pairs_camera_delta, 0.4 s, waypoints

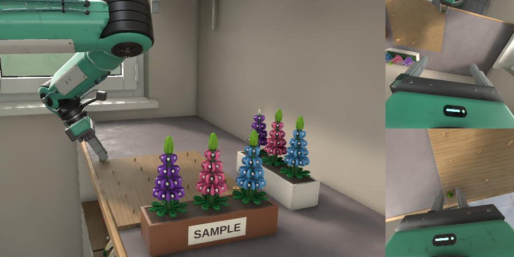R -254 72 1016, 47 81 35, 28 24 -93, 31. L -127 -343 1044, -2 97 25, -39 -24 89, 110. Base. Camera 358, 2 -97 -25

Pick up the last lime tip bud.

R: position x=+0 y=+1 z=+0 rotation rx=+0.0 ry=+0.0 rz=+0.1 grip=-31 | L: position x=+0 y=+0 z=+0 rotation rx=+0.1 ry=+0.0 rz=+0.1
